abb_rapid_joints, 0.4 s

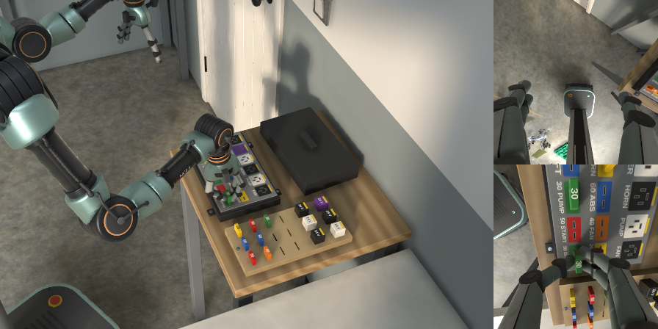R joints 5 28 95 25 -92 28, 467 -403 35, 11 -5 -99, 89 -43 12, 5, tips 0 -9 144, 12 13 148, -12 13 147. L joints 48 -20 62 -14 -111 100, 617 69 196, 0 0 -100, 0 -100 0, 126, tips 0 75 145, 12 -74 147, -12 -74 147. Torso joints 856. Base. Camera -318 -1155 1243, 53 46 -71, 66 -75 1
T_ROB_R: MoveAbsJ [4.6,28.2,94.9,25.3,-92.5,27.8], vmax, fine, tool0;
T_ROB_R: g_MoveTo 4.5;
T_ROB_R: Set_thumb [0.0,-9.0,143.7];
T_ROB_R: Set_index [11.5,12.6,148.3];
T_ROB_R: Set_middle [-11.5,12.6,147.3];
T_ROB_L: MoveAbsJ [48.2,-19.7,61.5,-14.0,-110.9,99.9], vmax, fine, tool0;
T_ROB_L: g_MoveTo 126.1;
T_ROB_L: Set_thumb [0.0,75.1,145.4];
T_ROB_L: Set_index [11.5,-74.1,146.5];
T_ROB_L: Set_middle [-11.5,-74.1,146.5];
Set_torso [855.7];
Set_base [0.0,0.0,0.0];

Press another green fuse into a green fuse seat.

T_ROB_R: MoveAbsJ [4.8,28.2,94.7,25.3,-92.6,27.7], vmax, fine, tool0;
T_ROB_R: g_MoveTo 7.8;
T_ROB_R: Set_thumb [0.0,-11.3,143.8];
T_ROB_R: Set_index [11.5,14.7,148.3];
T_ROB_R: Set_middle [-11.5,14.7,147.5];
T_ROB_L: MoveAbsJ [48.2,-19.7,61.5,-14.0,-110.8,99.9], vmax, fine, tool0;
Set_base [0.1,0.1,0.0];
